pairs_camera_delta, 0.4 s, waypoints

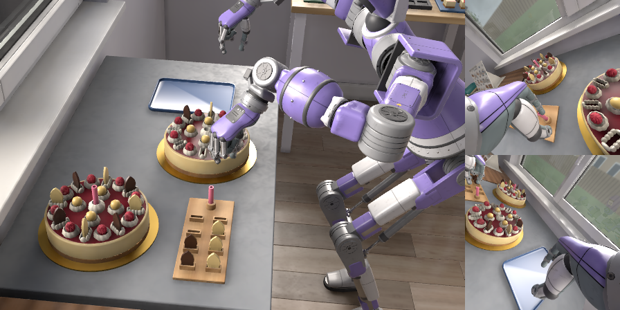R 2 -313 1753, -4 80 59, -90 23 -37, 25, tips 15 19 125, 15 75 126, 6 43 74, -10 40 66. L -17 3 1407, -4 80 59, 84 -29 46, 14, tips 15 -26 125, 15 -67 126, 6 -43 74, -10 -40 66. Base. Camera 1756, 4 -81 -59

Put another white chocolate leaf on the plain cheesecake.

R: position x=+0 y=+0 z=+0 grip=-1 thumb thumb_x=+0 thumb_y=+0 thumb_z=+0 index index_x=+0 index_y=+0 index_z=+0 middle middle_x=+0 middle_y=+0 middle_z=-1 ring ring_x=+0 ring_y=+0 ring_z=+0 | L: position x=-6 y=+56 z=-54 rotation rx=+1.0 ry=-20.8 rz=-15.6 grip=-1 thumb thumb_x=+0 thumb_y=+0 thumb_z=+0 index index_x=+0 index_y=+1 index_z=+0 middle middle_x=+0 middle_y=+0 middle_z=+0 ring ring_x=+0 ring_y=+0 ring_z=-1
